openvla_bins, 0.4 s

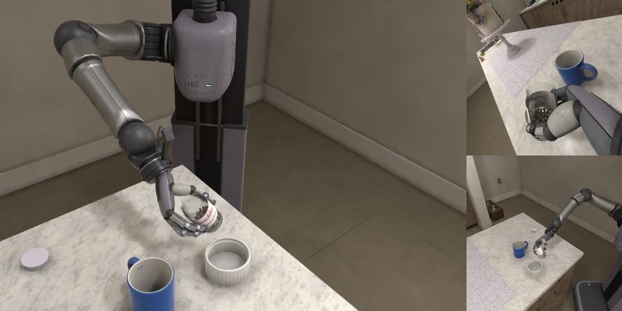R -53 114 865, 92 37 13, -29 86 -42, 40, tips 13 12 104, 18 64 105, 3 67 106, -11 66 102. Camera 704, 4 -82 -57

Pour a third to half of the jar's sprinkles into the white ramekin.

152 129 128 169 172 122 81 128 128 128 128 128 128 128 128 128 128 128 128
